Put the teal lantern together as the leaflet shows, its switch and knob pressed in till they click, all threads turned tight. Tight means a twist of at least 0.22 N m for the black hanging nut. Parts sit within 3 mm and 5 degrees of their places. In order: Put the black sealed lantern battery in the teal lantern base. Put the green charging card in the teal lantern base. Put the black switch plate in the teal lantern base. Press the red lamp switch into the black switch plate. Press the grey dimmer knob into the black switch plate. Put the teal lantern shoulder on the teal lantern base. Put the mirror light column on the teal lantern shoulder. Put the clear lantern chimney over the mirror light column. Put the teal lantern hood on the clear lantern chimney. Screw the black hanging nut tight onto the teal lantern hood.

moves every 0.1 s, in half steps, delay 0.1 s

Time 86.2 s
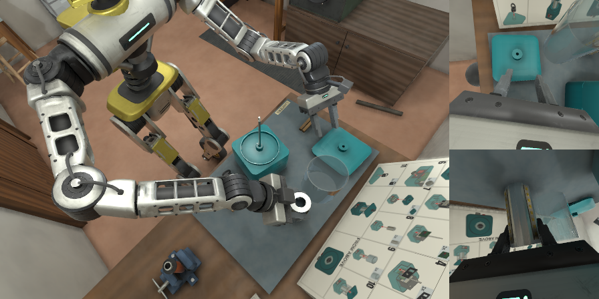C561 R534654287574567501498500600048e426594282 L559655342525582448410500456047e508639425

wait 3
R500496500
R500490500
R498480499
R496470500
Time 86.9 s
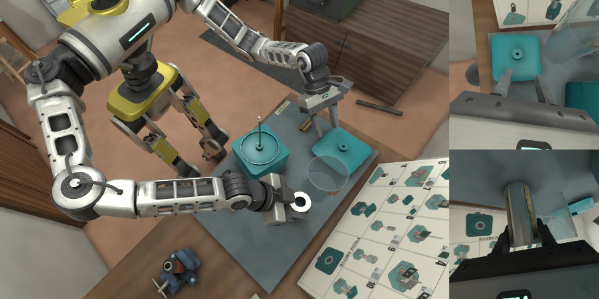C561 R534652287574567501498500600048e425592281 L559655342525582448410500456047e508639425

R487456507500502500500
R478442511500504500500
R466428516500506500500e464458483
R458418523502506501500e458454485
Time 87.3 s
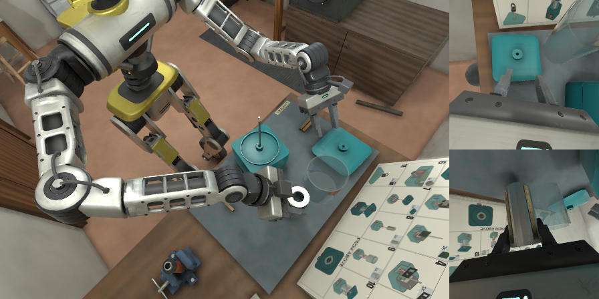C561 R531642289574567500500501600048e419586278 L559655342525582448410500456047e508638425

R457414529502506501500e461454488
R461412531500508500500e465456493
R466408534500508500500e474456498
R468408539500508500500e481456501
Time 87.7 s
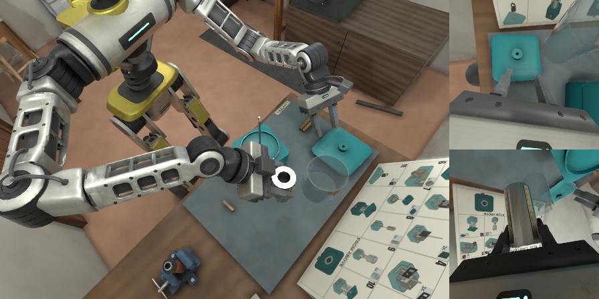C561 R522622295575566495506500600048e411576276 L559655342525582448410500456047e508639425

R472410544500508500500e490452506
R477412547502508501500
R481414553502508501500
R484418560499508502500
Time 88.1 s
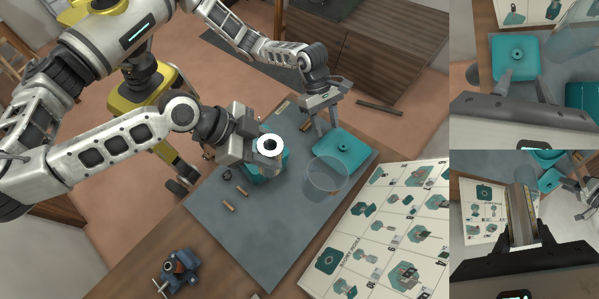C561 R516602305574566491512500599048e410566278 L559655342525582448410500456047e508638425

R488430566500510500500
R492444570500512500500
R496468568500512500500
R499492558500510500500e535468528
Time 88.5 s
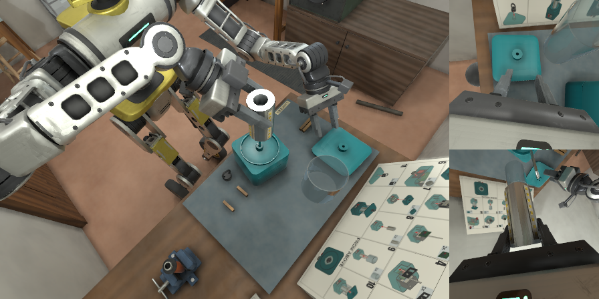C561 R513588321573567484522500598048e417556284 L559655342525582448410500456047e508638425

R501508537500506500500
R501514519
R501514507
R499508502
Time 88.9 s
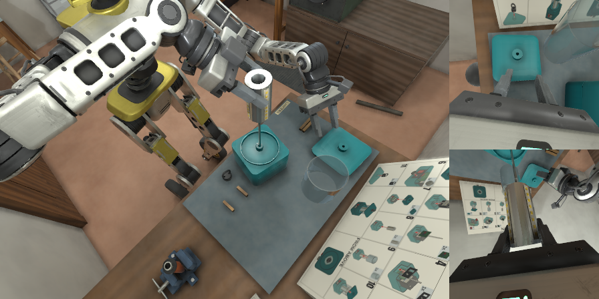C561 R513590327572567482524500597048e421554287 L559655342525582448410500456047e508638425

R500502500
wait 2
R500500500
hold
R500506500
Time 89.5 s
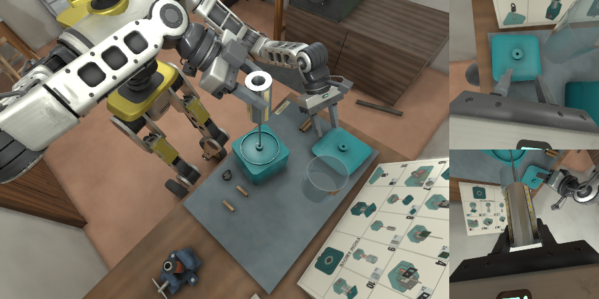C561 R513590327572567482524500597048e421554287 L559655342525582448410500456047e508638425

R500512500
R498526499
R497542501500502500500
R500556500
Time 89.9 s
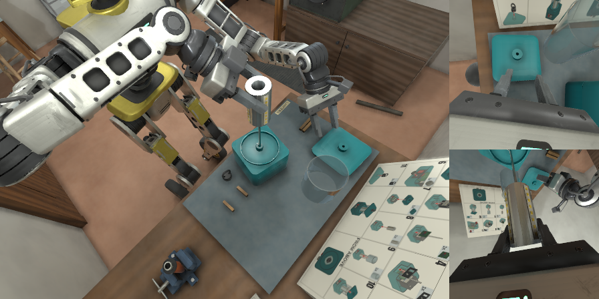C561 R513596327572567482525500597048e422557286 L559655342525582448410500456047e508638425

R500568500
R500576500e511532492
R500576500e512532495
R499576502e515536497
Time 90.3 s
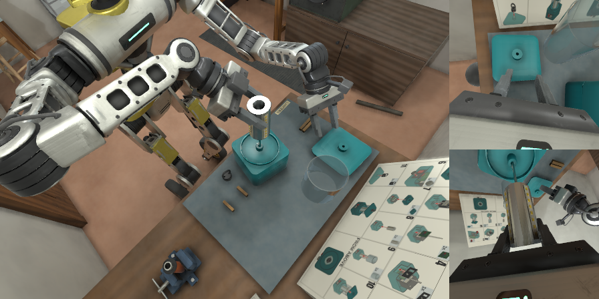C561 R513614327572567481525500597048e425564284 L559655342525582448410500456047e508639425

R499572502
R498560499
R498548499
R500534500
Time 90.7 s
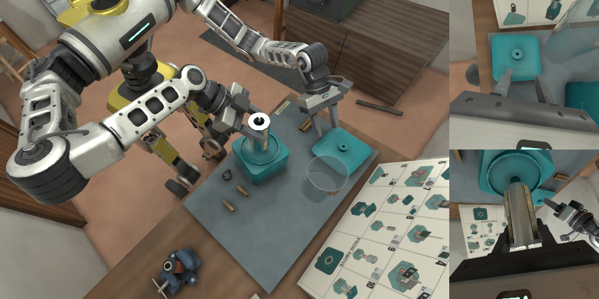C561 R513627327572567481525500597048e428572283 L559655342525582448410500456047e508639425

R500522500
R500514500
R500512500
R500508500
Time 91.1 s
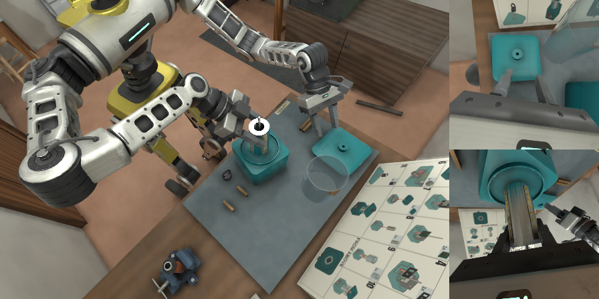C561 R513630327572567481525500597048e428575283 L559655342525582448410500456047e508639425

R500506500
hold
hold
R500502500500500500517
hold
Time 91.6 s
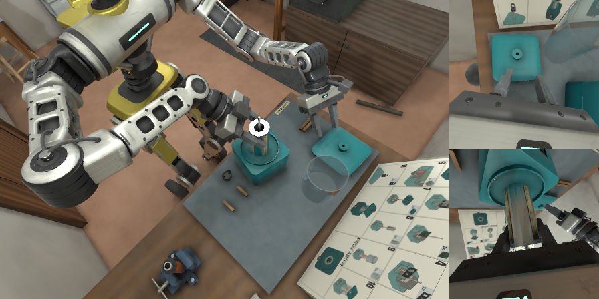C561 R513630327572567481525500597057e429576283 L559655342525582448410500456047e508639425

hold
hold
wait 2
R493494501
R485488503e492484498
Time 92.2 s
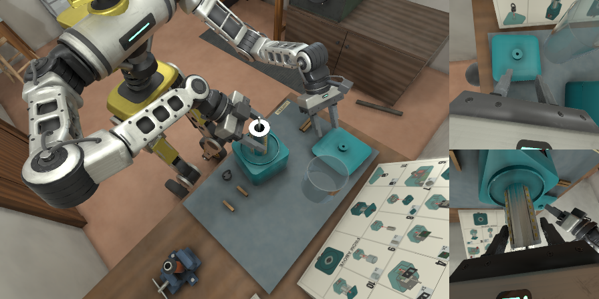C561 R512630327572566481525500597065e428575283 L559655342525582448410500456047e508639425

R474476506
R466466509
R466460509
R477458506499500502505
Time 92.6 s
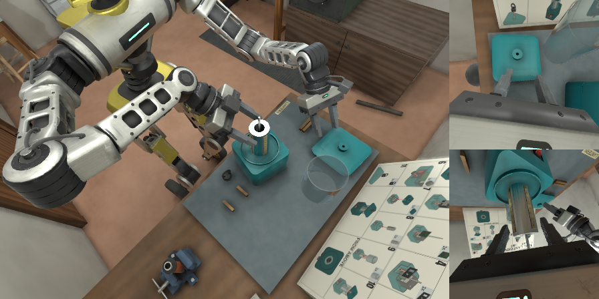C561 R506623329572566481525500597065e424570282 L559655342525582448410500456047e508638425

R506454497501500503500
R539456487503500504515e502472508
R570464474502500505500e520476518
R589470464501500507529e532484521
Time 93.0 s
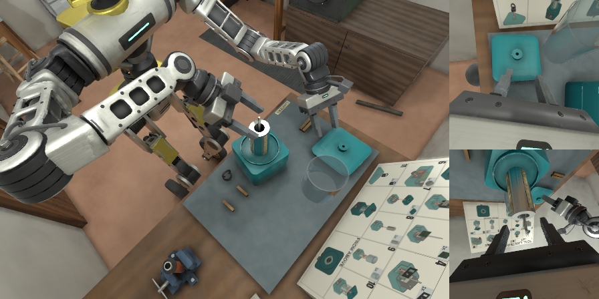C561 R516613325570569482525500597086e425565284 L559655342525582448410500456047e508639425

R595484453501500507500e539502521
R594498446502500505513e540514519
R586522441502500508500e542522520
R574546442502500508503e542532520
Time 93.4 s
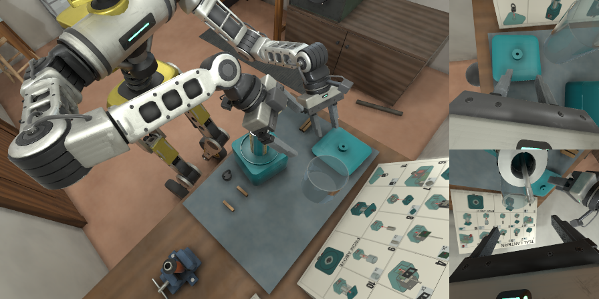C561 R533614314566573483525500597107e434567289 L559654342526582448410500456047e508638425

R559570450502500508500e538542518
R544588460502502510500
R528594477502502508500
R515590492502500505500
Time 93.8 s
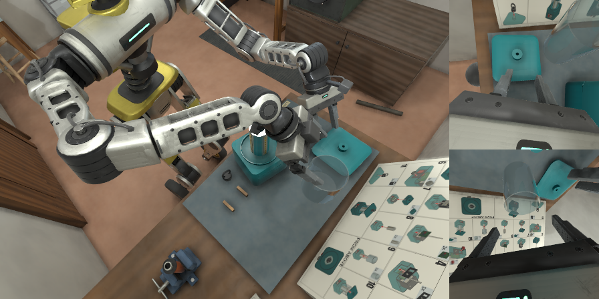C561 R544633306560578484526500597110e442577293 L559655342525582448410500456047e508639425

R506570501500500504500
R502544505500500504500
R500520504
hold
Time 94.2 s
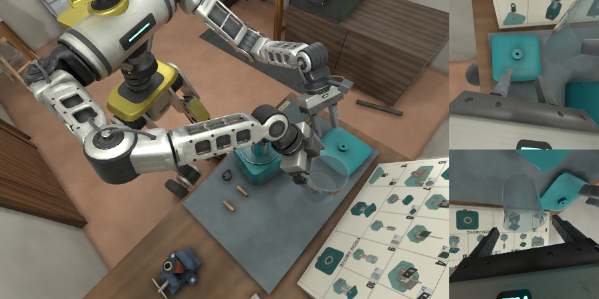C561 R545642306558580484526500597110e445582295 L559655342525582448410500456047e508639425

hold
hold
R504506497
R509512496
R518524496
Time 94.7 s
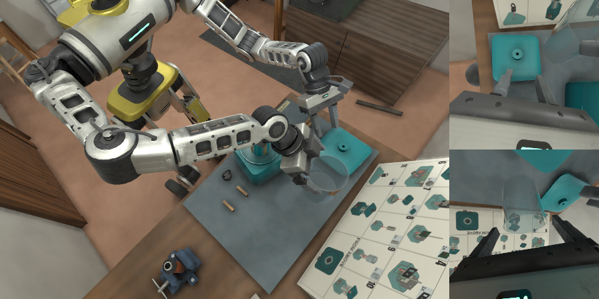C561 R545643306558580484526500597110e446584296 L559655342525582448410500456047e508639425

R526532494
R526536493
R522530493
R515522497
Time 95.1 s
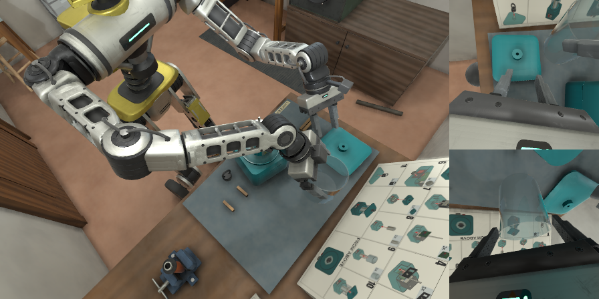C561 R550650305558580484526500597110e450589300 L559655342525582448410500456047e508639425

R510512498
hold
hold
hold
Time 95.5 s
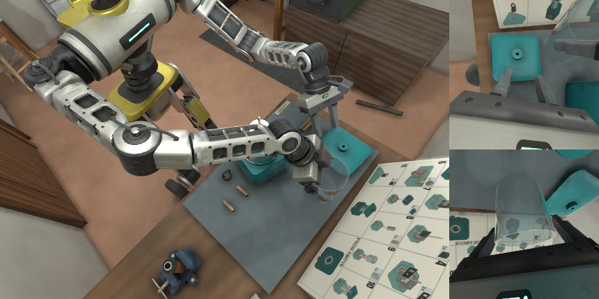C561 R552652304558580484526500597110e451591302 L559655342525582448410500456047e508639425

R500500500500500500495
hold
R500500500500500500495
hold
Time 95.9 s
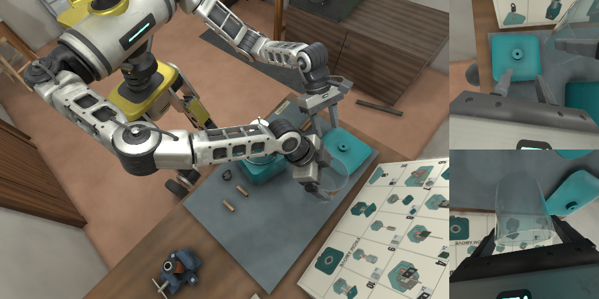C561 R552652304558580484526500597100e451591302 L559655342525582448410500456047e508639425

R500500500500500500495
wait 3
R500496500
R500490500
R498478499
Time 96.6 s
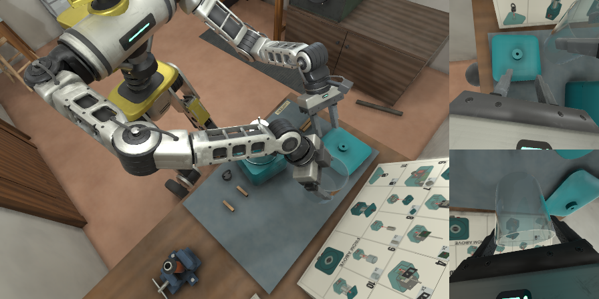C561 R552651304558580484526500597100e451590302 L559655342525582448410500456047e508639425

R497466501
R493450505500498500500
R488434510500496500500
R481416510500494500500
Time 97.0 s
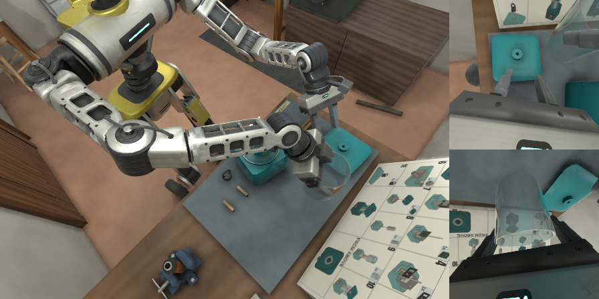C561 R551642305558580485525500597100e449584299 L559655342525582448410500456047e508639425

R475406514500492500500e476444478
R472400515502490501500e472440481
R471398516502490501500
R468400517500488500500
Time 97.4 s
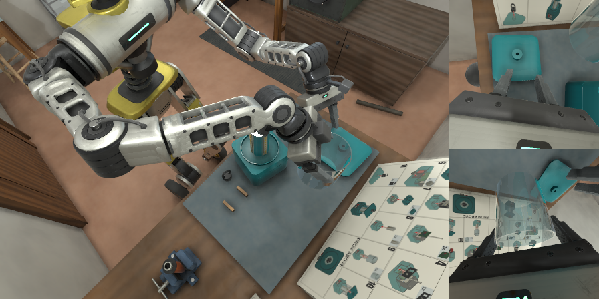C561 R545621308559580489518500598100e442572294 L559655342525582448410500456047e508638425

R466402518500486500500
R461404518500486500500
R456406519500484500500
R446414525502482501500
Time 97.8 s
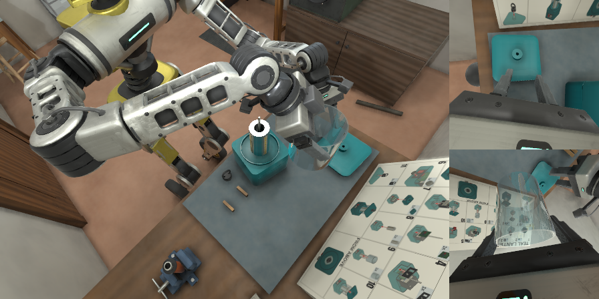C561 R536597313561579496506500600100e435562291 L559655342525582448410500456047e508638425

R437426532502480501500
R428446541499478502500
R425466548499476502500
R431488549500480500500
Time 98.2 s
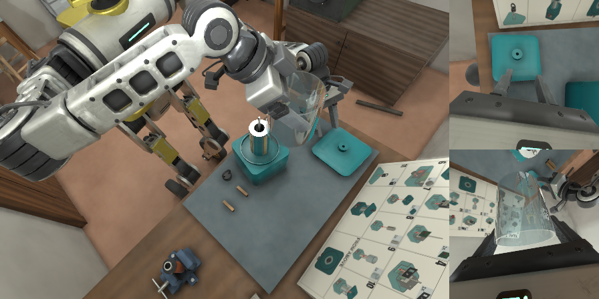C561 R522585320560580504492500600100e425558287 L559655342525582448410500456047e508638425

R443508542502484501500e466498484
R464516529502490501500
R483518516
R494516508500498500500
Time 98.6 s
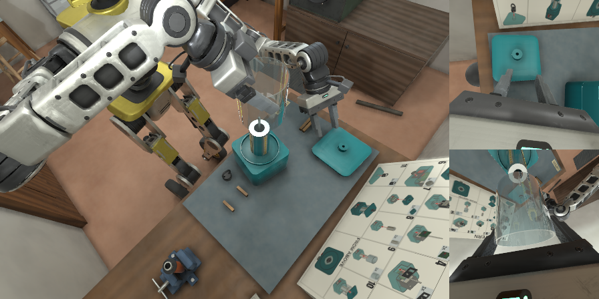C561 R512587328559580511482500598100e420558284 L559655342525582448410500456047e508638425

R499508502
R500504500
hold
hold
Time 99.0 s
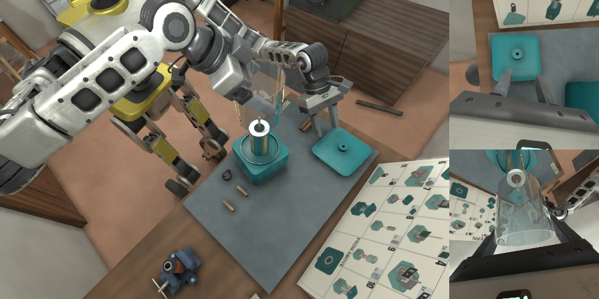C561 R511588328559580511481500598100e419559284 L559655342525582448410500456047e508638425

hold
R500510500
R500524500
R500544500
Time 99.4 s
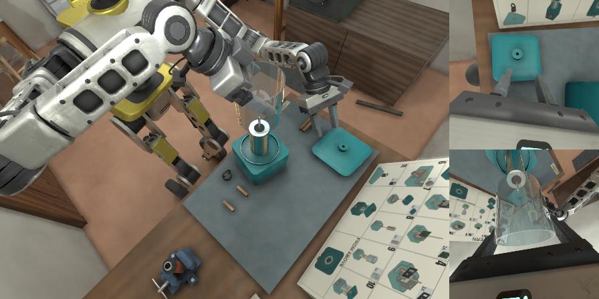C561 R511592328559580511482500598100e419560283 L559655342525582448410500456047e508638425

R500562500
R500574500
R500582500
R500584500
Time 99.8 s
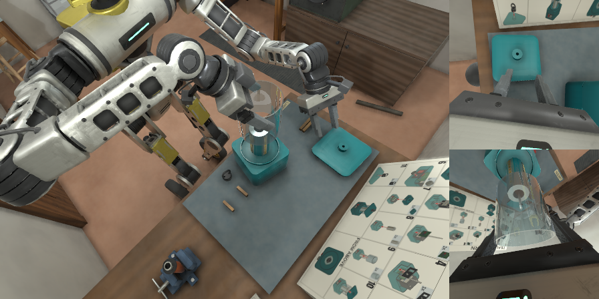C561 R512609328559580511482500598100e420567281 L559655342525582448410500456047e508638425

R500582500e502534492
R500574500e503528495
R500562500e505522498
R500546500e502522496
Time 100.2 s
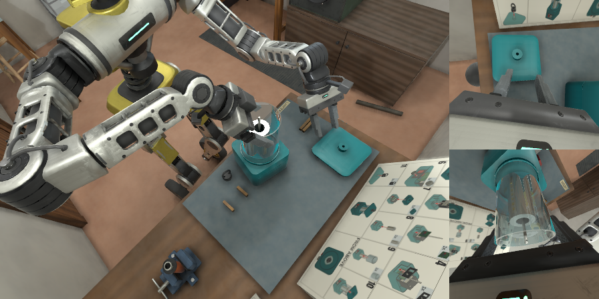C561 R512623328559580511482500598100e421573280 L559655342525582448410500456047e508638425

R500528500e504514500
R498518499
R500512500
R500508500
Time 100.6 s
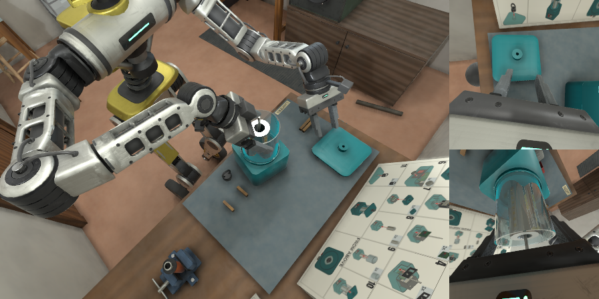C561 R512628328559580511482500598100e421576280 L559655342525582448410500456047e508638425

hold
hold
R500504500500500500510
hold
hold
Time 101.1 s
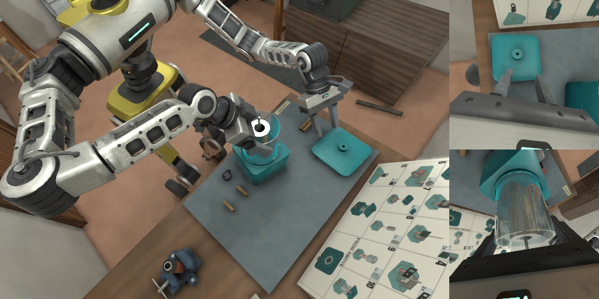C561 R511629328559580511481500598110e421576280 L559655342525582448410500456047e508638425

R500498500
hold
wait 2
R496492500 L510500494
R488484498 L522500484
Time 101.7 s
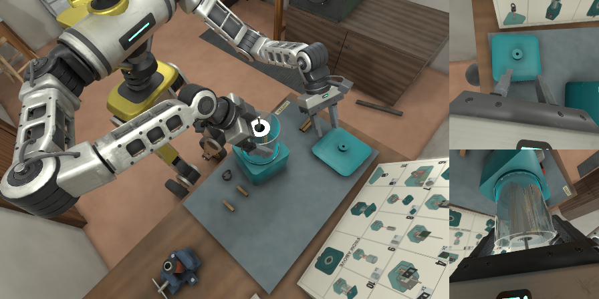C561 R511627328559580511481500598110e421576280 L561655341525582448410500456047e508638424

R478470495 L532498474
R470460493499498502500 L538498471
R458460489493490501500 L536498476
R451466485486478501495 L526500485
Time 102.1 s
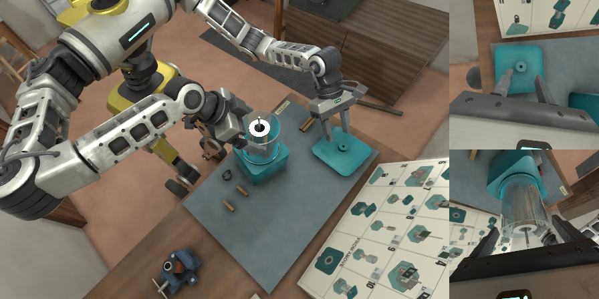C561 R504620327559580511478502598110e414572278 L568654336525582448410500456047e511632418

R442482481471460503500 L512498490500500500500
R438500476458440503495
R436516475451426503500
R440526477447418506495e457498495
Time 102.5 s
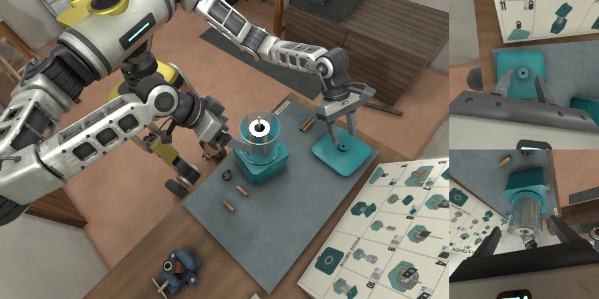C561 R489620321552585511435531569096e402571275 L569654334525582448410500456047e512631416

R445532480447414506500e465500497
R450534483450410505495e470504497
R455536487452408506500
R459538492453408507495
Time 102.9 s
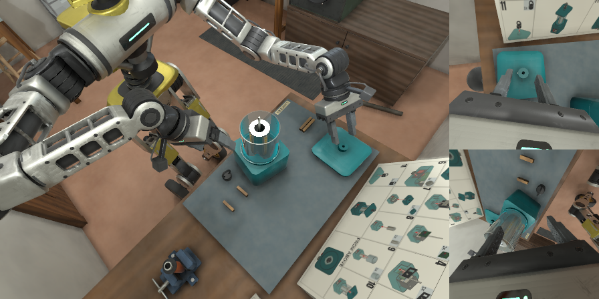C561 R480627318543590509410542507091e395572275 L569654334525582448410500456047e512631416

R464540495458408507500
R469540495460406508495
R471542496462404507500e504504500
R472544497466404509495e507502499
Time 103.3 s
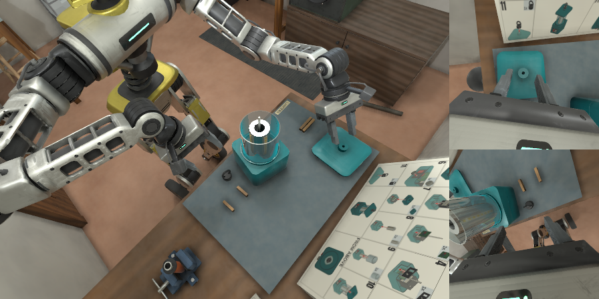C561 R472636317532595507430528435081e394574274 L569654334525582448410500456047e512631416

R476544498468404508500e513504500
R479544498472404510495
R481540497476410510500
R482536495479420509495
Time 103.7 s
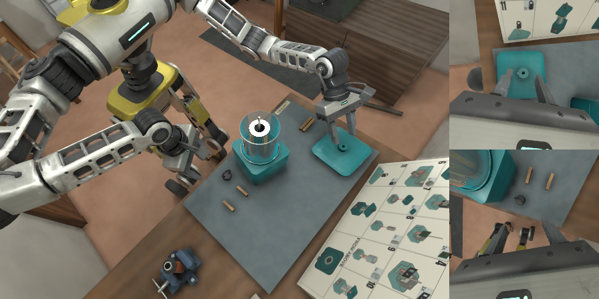C561 R467647316519598505498505400066e397576274 L569654334525582448410500456047e512631417

R487526495486440506500 L500500500
R492516498493464505495
R496508500496484503500
R500502500498494499495
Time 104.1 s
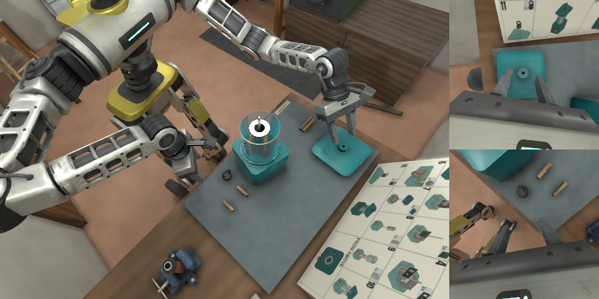C561 R465650316515599503522500402061e399577274 L569654334525582448410500456047e512631417

hold
R500500500500502500495
hold
hold
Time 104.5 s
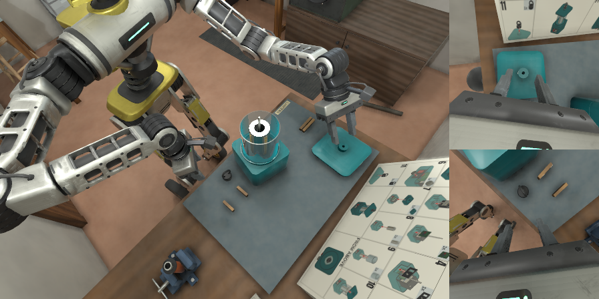C561 R465650316516599503522500402051e399577274 L569654334525582448410500456047e512631417

L501504498
L503508495
L505518491e507494504
Re502492501 L506526489
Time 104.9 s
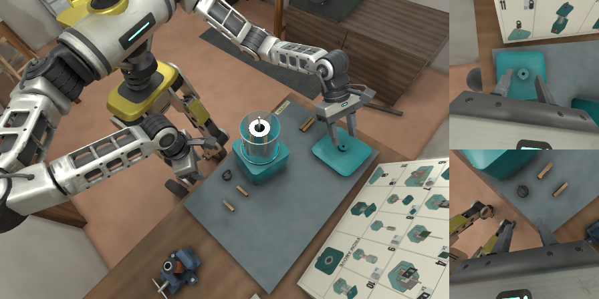C561 R465650316516599503522500402051e399577274 L570656333525582448410500456047e513630416

L506530489
L504528488
L504520493
R500500500 L502510496
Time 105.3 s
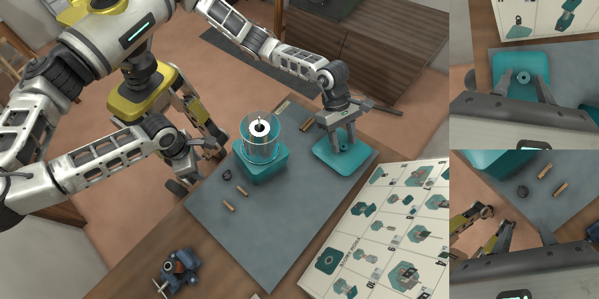C561 R465650316516599503522500402051e399576274 L571662331525582448410500456047e512629415

hold
L500502500
hold
hold
L500500500500500500460
